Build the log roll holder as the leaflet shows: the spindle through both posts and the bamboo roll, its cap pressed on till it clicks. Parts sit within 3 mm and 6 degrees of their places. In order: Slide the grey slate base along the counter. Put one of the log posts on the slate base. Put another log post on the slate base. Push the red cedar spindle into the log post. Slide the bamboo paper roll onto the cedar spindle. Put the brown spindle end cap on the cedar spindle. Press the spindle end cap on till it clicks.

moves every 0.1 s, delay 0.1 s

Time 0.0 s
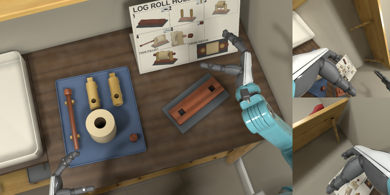C570 R548728367420515558558497581096t515488623i521606624m504606625e619776303 L453773290586483548547491412096t515512623i521394624m504394625e476786197

hold
R497505501500499497500t500505501i500495501m500495500
R493514503499498491500
R488524505498497485500m500495500
R483533505498495480500t500505501i500497501m500499500
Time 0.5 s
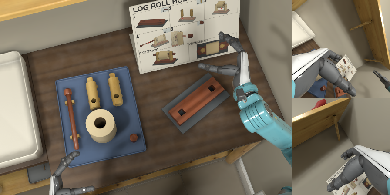C570 R546732368420522556556492582094t515492624i521601625m504602625e619775303 L453773290586483548547491412096t515512623i521394624m504394625e476786197

R481539505498494476500t500501500i500499500m500499500e506491510
R481542504497493475500e505490512
R482543502497492475500i500501500e503492511
R484544500498491475500t500499500i500501500
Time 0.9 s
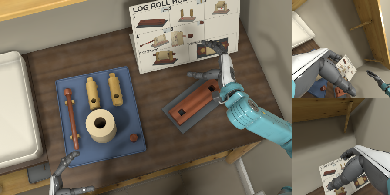C570 R539750370428551548543478588091t515494624i521599626m504601625e621772307 L453773290586483548547491412096t515512623i521394624m504394625e476786197

R486543499498490474500
R487543498498489475500
R489543497498489475500
R491543495498489476500e497494509
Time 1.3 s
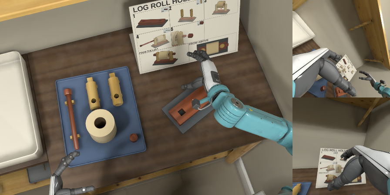C570 R533773369450579535516468594092t515493624i521600626m504601625e620770311 L453773290586483548547491412096t515512623i521394624m504394625e476786197

R493542494499488476500
R495541493499487476500
R497540492499487477500
R499540492499487477500
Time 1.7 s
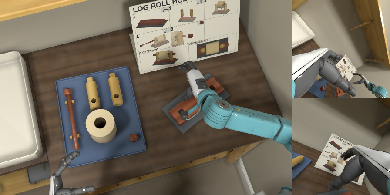C570 R531791365475593527487469594092t515493624i521600626m504601625e618768314 L453773290586483548547491412096t515512623i521394624m504394625e476786197

R500539492498487477500
R502538491498486477500e492496507
R504537491499486477500e493496507
R506535491499486478500
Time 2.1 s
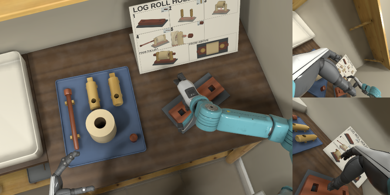C570 R533808362504597523459481589092t515493624i521600626m504601625e615767316 L453773290586483548547491412096t515512623i521394624m504394625e476786197

R506531491498486480500
R506527492498488483500
R505521495499490487500
R504516496499492490500
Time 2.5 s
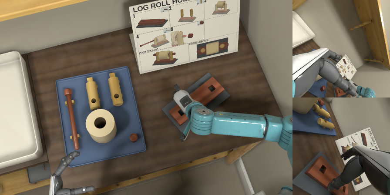C570 R536819359523595523442495581092t515493624i521600626m504601625e612767317 L453773290586483548547491412096t515512623i521394624m504394625e476786197

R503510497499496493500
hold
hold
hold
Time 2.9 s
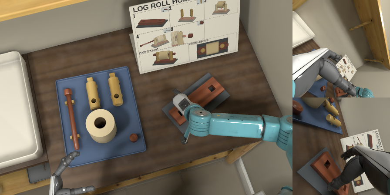C570 R538822358530593523437501578092t515493624i521600626m504601625e611767317 L453773290586483548547491412096t515512623i521394624m504394625e476786197

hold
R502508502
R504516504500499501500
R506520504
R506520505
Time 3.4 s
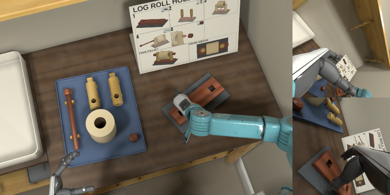C570 R539827359529593523437500578092t515493624i521600626m504601625e611768317 L453773290586483548547491412096t515512623i521394624m504394625e476786197

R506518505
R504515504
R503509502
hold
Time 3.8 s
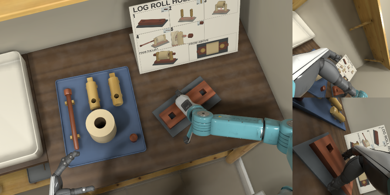C570 R541834361529593523437500577093t515493624i521601625m504601625e612769315 L453773290586483548547491412096t515512623i521394624m504394625e476786197

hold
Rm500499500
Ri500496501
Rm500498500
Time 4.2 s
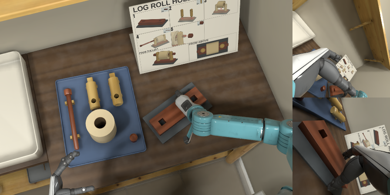C570 R541834361528593524437500577093t515493624i521602625m504601625e612769315 L453773290586483548547491412096t515512623i521394624m504394625e476786197

Ri499495501
Ri499495501
R501499499i499495501
R498490497i499495501e500496504
R495480494m500498500e500494506
R492473492i500495501
R489473492i500499500m500500501
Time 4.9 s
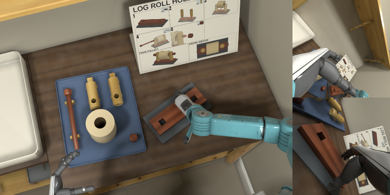C570 R540830360528593523437500577091t515493624i521599625m504600625e612768316 L453773290586483548547491412096t515512623i521394624m504394625e476786197

R482482493500502499500i501502500m500501500
R476494493i500503500
R478499494500502500500
R485500496i500501500
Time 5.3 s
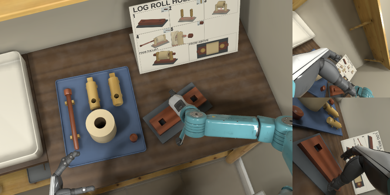C570 R533822356530593523438500579092t515493624i521599626m504600625e606768317 L453773290586483548547491412096t515512623i521394624m504394625e476786197

R493500498500501500500
hold
hold
hold
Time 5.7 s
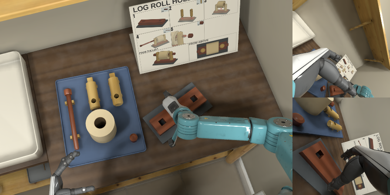C570 R529822355530593522439500579092t515493624i521600626m504600625e602769316 L453773290586483548547491412096t515512623i521394624m504394625e476786197

hold
R507500505
R514501511
R516501512
R512500509
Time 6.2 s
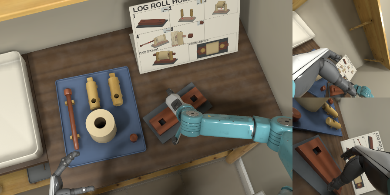C570 R532823358530593522439500580092t515493624i521600626m504600625e604768317 L453773290586483548547491412096t515512623i521394624m504394625e476786197

R507500506
hold
hold
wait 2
R502507502501501500500
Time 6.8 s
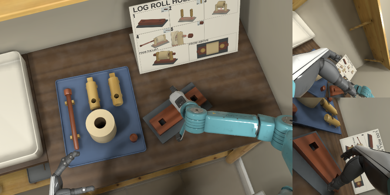C570 R535823360530593522439500579092t515493624i521600626m504600625e607767317 L453773290586483548547491412096t515512623i521394624m504394625e476786197

R505515504e501501499
R507519504
R507519505
R506518504
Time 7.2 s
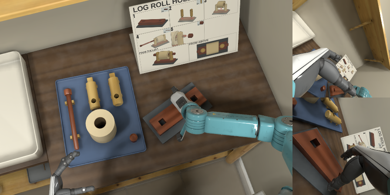C570 R537829362530593523440500580092t515493624i521600626m504600625e608768316 L453773290586483548547491412096t515512623i521394624m504394625e476786197

R505515504
R503509502
hold
hold
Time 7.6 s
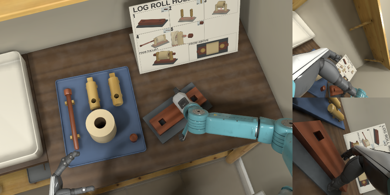C570 R539834363530593523440500580092t515493624i521600626m504600625e608769316 L453773290586483548547491412096t515512623i521394624m504394625e476786197

hold
hold
Rt502515500i501496500m500485500
Rt503520501i501487502m500482500
Rt503520500i500486502m500483500
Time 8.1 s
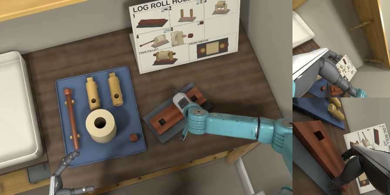C570 R539834363530593523440500580073t517505625i522595626m504589625e608769316 L453773290586483548547491412096t515512623i521394624m504394625e476786197

Rt502513500i500486501m500485500
Rt503520498m500484499
Rt503526497i500490500
Rt503527496i499487499
Ri499485499
hold
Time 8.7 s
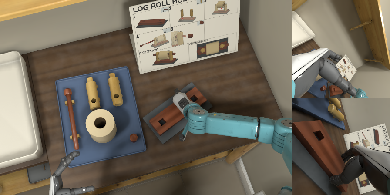C570 R539834363530593523439500580064t518508625i522587627m504587626e608769316 L453773290586483548547491412096t515512623i521394624m504394625e476786197

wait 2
R501500498500506500500
R501500496500511500500
R502499494500515500500
R502499493500516500500
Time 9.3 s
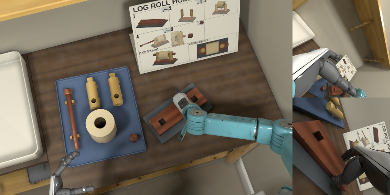C570 R539834362532593521447499585065t516507625i522586627m505587626e605771314 L453773290586483548547491412096t515512623i521394624m504394625e476786197

R502499495500515499500
R501499497499512499500
R500499499499508500500
hold
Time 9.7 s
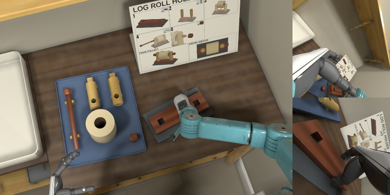C570 R540834360535592516461499592065t515507625i522586627m505587626e602772312 L453773290586483548547491412096t515512623i521394624m504394625e476786197

hold
R500499500
hold
hold
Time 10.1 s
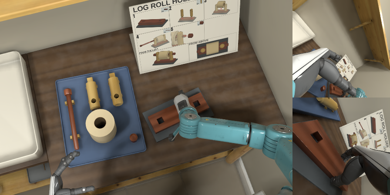C570 R540834360535593515463499593065t515507625i522586627m505587626e602773312 L453773290586483548547491412096t515512623i521394624m504394625e476786197

hold
hold
R500498500
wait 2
Rt503521498i499490500m500489499
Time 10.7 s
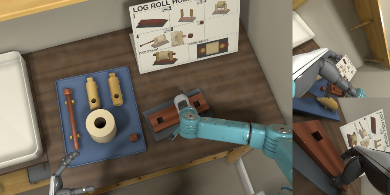C570 R540834360535593514463500593065t516506625i522586627m505587626e602773312 L453773290586483548547491412096t515512623i521394624m504394625e476786197

Rt501507500i500497500m500496500
Rt500499500i500501500m500501500
R499496500t500499500i500501500
R494488498t500499500i500502500m500502500
R489478496500501501500t500499500i500503500m500503500e495495506
R488467503502501505500t500494500i500507501m500508500e499492510
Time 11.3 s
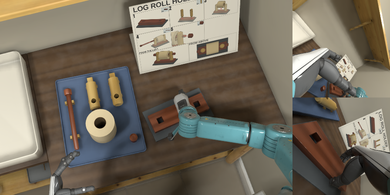C570 R539832359535593514464500593069t516504625i523587627m505588626e601772313 L453773290586483548547491412096t515512623i521394624m504394625e476786197

R490459513504502509500t499489500i499514499m500512499
R491453521506502513500i499512498
R493452524507503515500i499506498m499505499
R493452525507503515500
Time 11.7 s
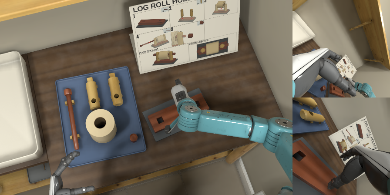C570 R534815364524595519467490594090t515494625i522599626m505599626e603769317 L453773290586483548547491412096t515512623i521394624m504394625e476786197

R494455525506502515500i499499500
R494461522506502513500e506489510
R496467518505502511500
R496476513504501508500
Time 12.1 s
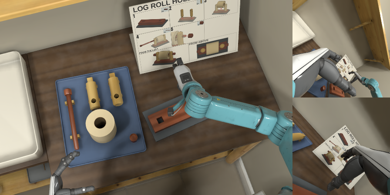C570 R530794376502596528475473593093t515493625i521601626m504600625e606763322 L453773290586483548547491412096t515512623i521394624m504394625e476786197

R498483510503501505500
R499491505
hold
R500500500500500501500
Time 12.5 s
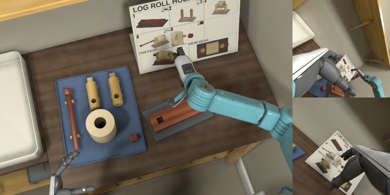C570 R529787379496595532478468592093t515493625i521600626m504600625e606763322 L453773290586483548547491412096t515512623i521394624m504394625e476786197

hold
hold
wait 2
R500501500
R500502500
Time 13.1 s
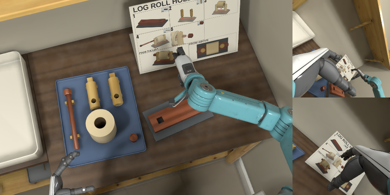C570 R529787379495595532479468592093t515493625i521600626m504600625e607763322 L453773290586483548547491412096t515512623i521394624m504394625e476786197

hold
hold
hold
B502503497
B507513489
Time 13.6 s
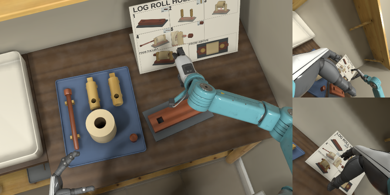C570 R529788380495595532479468592093t515493625i521600626m504600625e606763322 L453773290586483548547491412096t515512623i521394624m504394625e475786197

B514527479
B520539470
B524546464
B525548461
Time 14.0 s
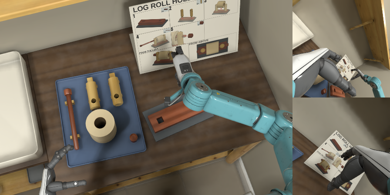C570 R525788381498595532485468594093t515493625i521600626m504600625e597763317 L443773297589483542541491409096t515512623i521394624m504394625e455786204

B524545463
R501500500 B520537469
B514527478
B507514488
